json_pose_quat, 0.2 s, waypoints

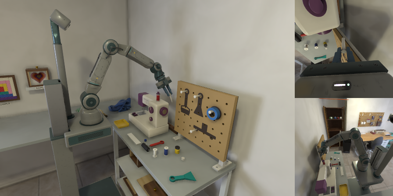R 613 -181 361, 35 -38 -86, 92 -1 38, 17. Base. Camera -166 -1123 722, 50 81 -31, 85 -52 1
{"arm": {"position": [0.613, -0.181, 0.361], "rotation": [0.267, 0.710, 0.651, 0.001], "gripper": 0.017}, "base": [0.000, 0.000, 0.000]}

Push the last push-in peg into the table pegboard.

{"arm": {"position": [0.570, -0.226, 0.349], "rotation": [0.306, 0.708, 0.636, 0.034], "gripper": 0.000}}
